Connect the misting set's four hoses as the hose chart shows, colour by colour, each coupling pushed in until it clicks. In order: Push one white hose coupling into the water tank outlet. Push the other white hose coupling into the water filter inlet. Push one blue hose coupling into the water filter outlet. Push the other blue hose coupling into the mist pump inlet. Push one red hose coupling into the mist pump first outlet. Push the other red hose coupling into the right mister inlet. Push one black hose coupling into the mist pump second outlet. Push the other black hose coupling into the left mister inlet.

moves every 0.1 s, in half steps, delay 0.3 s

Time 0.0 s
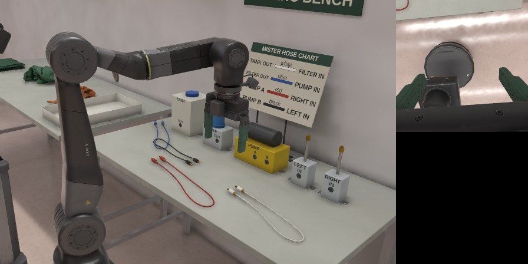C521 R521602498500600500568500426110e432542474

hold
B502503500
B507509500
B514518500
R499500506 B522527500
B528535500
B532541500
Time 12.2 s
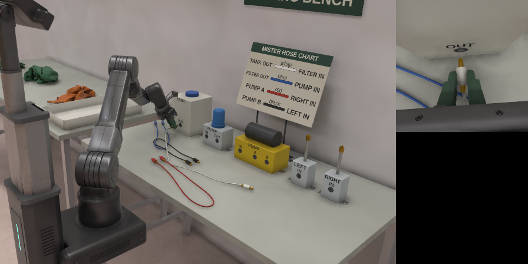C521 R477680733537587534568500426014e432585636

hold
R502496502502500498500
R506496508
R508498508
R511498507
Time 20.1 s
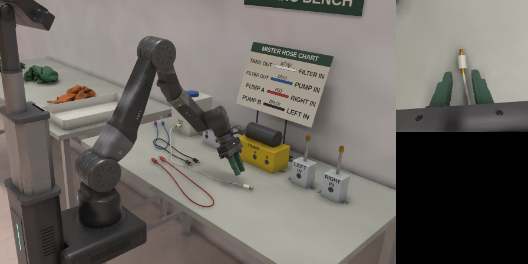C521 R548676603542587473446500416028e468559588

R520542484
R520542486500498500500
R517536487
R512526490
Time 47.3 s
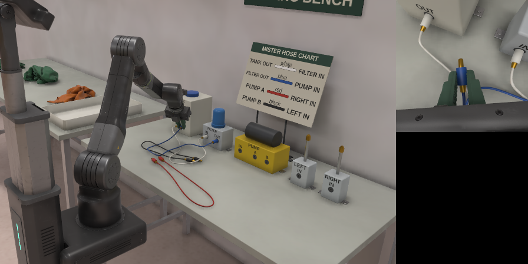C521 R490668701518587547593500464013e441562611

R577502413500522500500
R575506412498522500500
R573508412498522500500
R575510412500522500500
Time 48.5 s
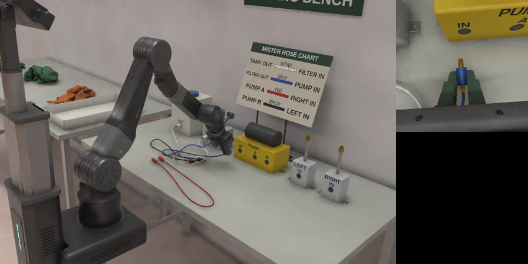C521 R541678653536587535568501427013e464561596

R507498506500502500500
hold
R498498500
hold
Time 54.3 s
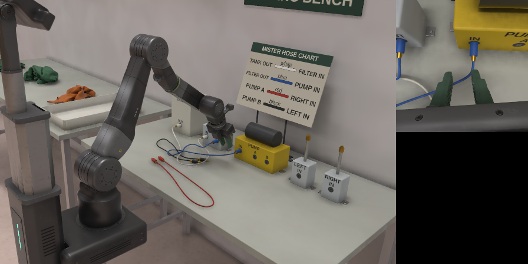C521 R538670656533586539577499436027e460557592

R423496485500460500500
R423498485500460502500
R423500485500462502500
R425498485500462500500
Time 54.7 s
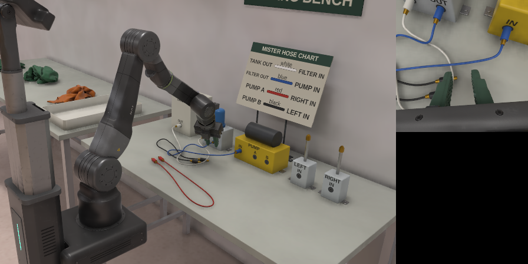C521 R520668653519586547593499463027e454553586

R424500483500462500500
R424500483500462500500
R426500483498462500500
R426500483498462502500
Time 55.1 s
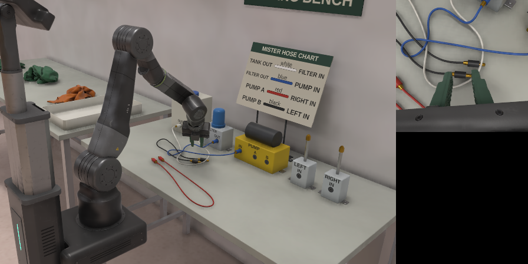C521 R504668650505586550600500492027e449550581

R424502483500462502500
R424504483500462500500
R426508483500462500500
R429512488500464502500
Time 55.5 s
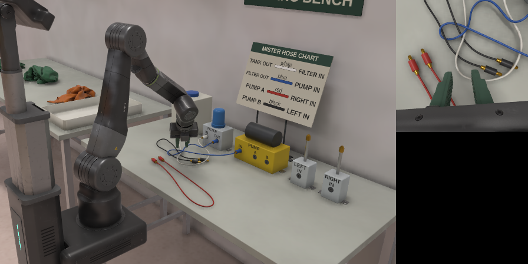C521 R487668646490587549598500520027e444548577

R440520495500472502500
R452526502500482500500
R470524506500492500500
R485520505
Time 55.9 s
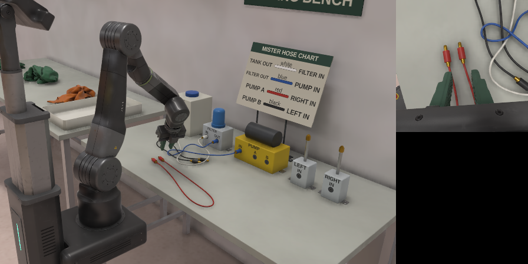C521 R471670643477587544588500547027e441547576

R495510503
hold
hold
hold
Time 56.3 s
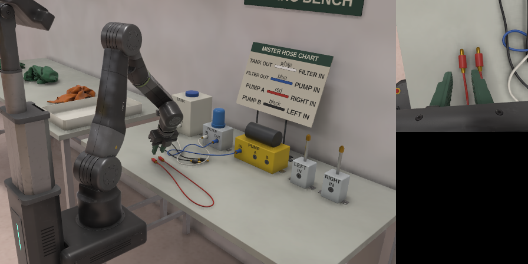C521 R464675644473587542584500554027e441548580

hold
hold
R500500498
hold
R500500500
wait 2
R495514505
R489532514
R487542520
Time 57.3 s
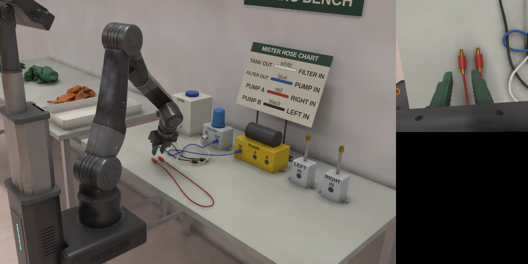C521 R464676644473587542584500554027e442548581

R487544520
R488536516
R491526512502502500500
R492516506
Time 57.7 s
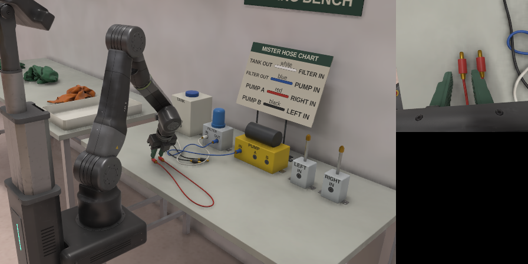C521 R462682647473587542584500554027e444550587

R495508503500500500472
hold
hold
hold
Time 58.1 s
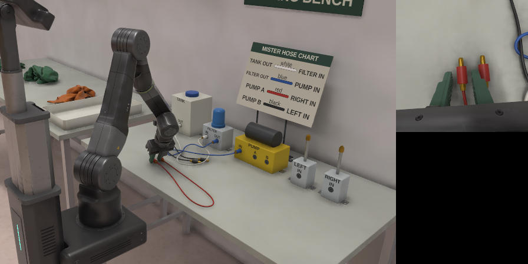C521 R460688650473586543584500553027e446554594

hold
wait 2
R503484495
R511466486
R527448471500506500500
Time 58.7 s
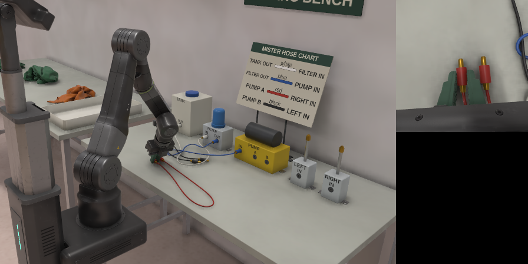C521 R460688651473587542584500554014e446554594

R544440461500514500500
R560446454500526500500
R570460452500534500500
R576472454500538500500
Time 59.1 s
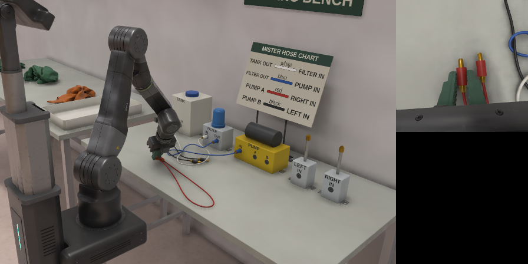C521 R463682648474587543585500552014e444551587

R580480454500540500500
R585486458500538498500
R587490460500538498500
R590494465500538500500
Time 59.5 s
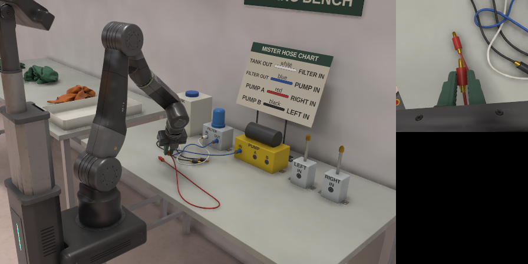C521 R477673637484586548595500531014e443547575

R591496469500538500500
R594498476500540498500
R595500480500540498500
R595506487500538500500
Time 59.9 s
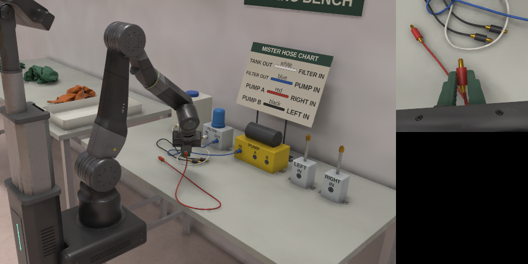C521 R497670629499586551600500502014e446546571

R595508495500538500500
R593510505500538498500
R591512514500538498500
R588516526500540498500
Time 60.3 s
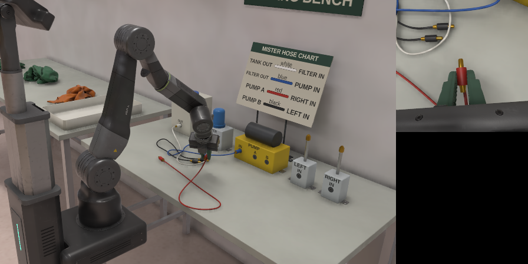C521 R518671624513586549596501473014e454549572

R587520534500540498500
R583522543500538498500
R579522549500534498500
R567516550500522498500
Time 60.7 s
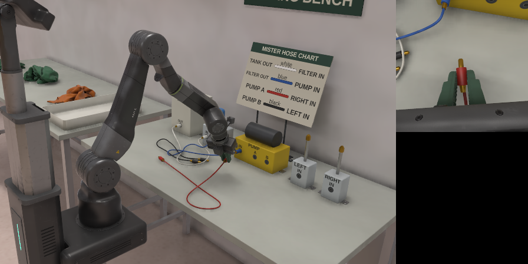C521 R538674627527586543584501446014e464554579

R551510546500510498500
R532504532
R516500518
hold
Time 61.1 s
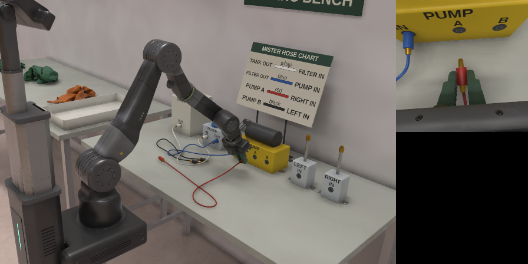C521 R554678635536586536570500428014e474563589

hold
R498498500
hold
hold
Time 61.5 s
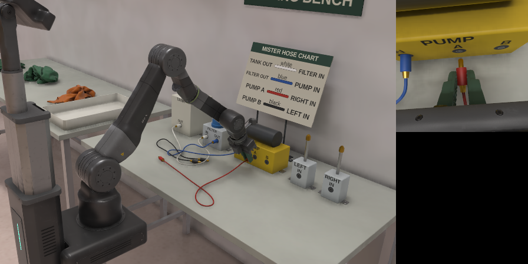C521 R561679641538586535568500426014e476566592

R501498504
R506500510
R508500510498500502500
R508498508
R508498508500500500500
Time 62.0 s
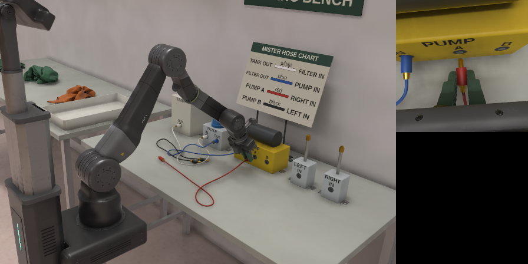C521 R561679642538586535568500427014e477566593

R508498510
R510498510
R513498513
R517498516503500497500
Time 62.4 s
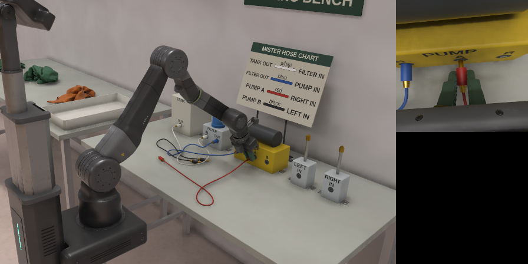C521 R564679644537586534568500427014e478568594

R517500516
R518500518505500495500
R522500521
R522500521
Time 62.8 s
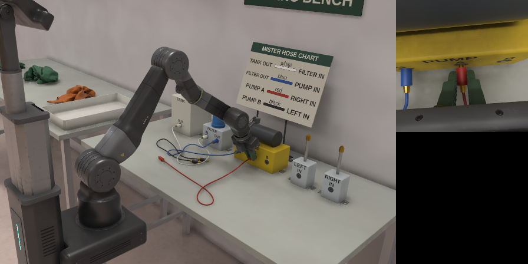C521 R565679645537587534568500426014e479569595

R520500519
hold
R517500516
R510500510
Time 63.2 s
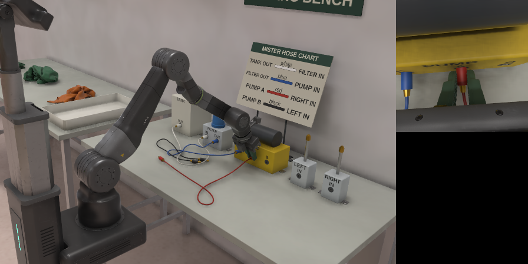C521 R566679646537587534568500426014e480570596

R503498505503500497500
R498498500
R495498497500500498500
R495498497
R495498497
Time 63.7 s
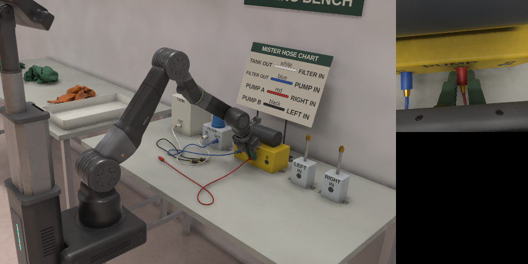C521 R566679646537586534568500426014e480569595

hold
hold
R498498500
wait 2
R497498497
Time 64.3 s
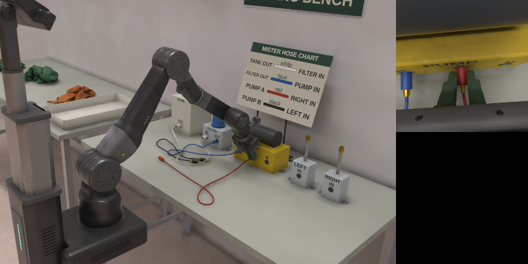C521 R566679646538586534568500426014e479569595

R498498500
hold
hold
hold
R498498500500500500514
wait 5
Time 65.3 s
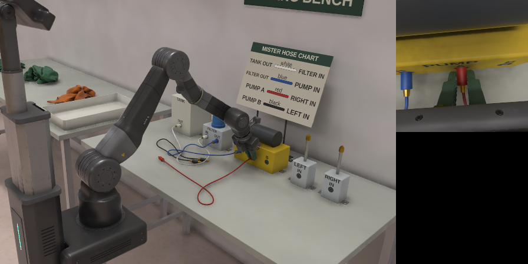C521 R566679646537586534568500426014e479569595

R497496497
R488484491
R477470485500498500500
R463460481500496500500
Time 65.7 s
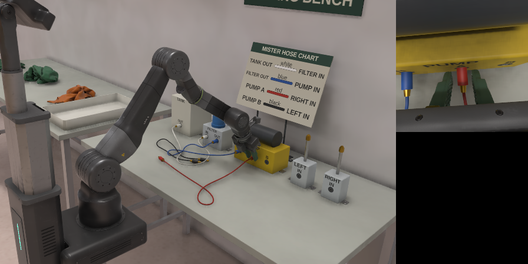C521 R566679646537586534568500426028e479569595

R450458485500490500500
R432464491500478500500
R421474497500468500500
R418486500500462500500
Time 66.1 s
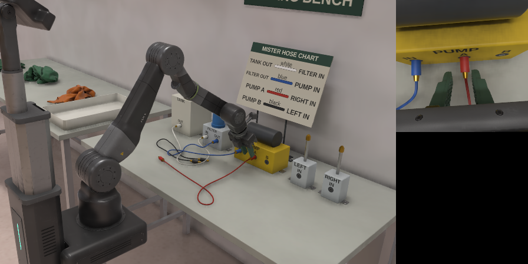C521 R560673643537586535569500428028e475564592

R419492504500462500500
R419496506500462502500
R417496504500462502500
R419498504500462500500
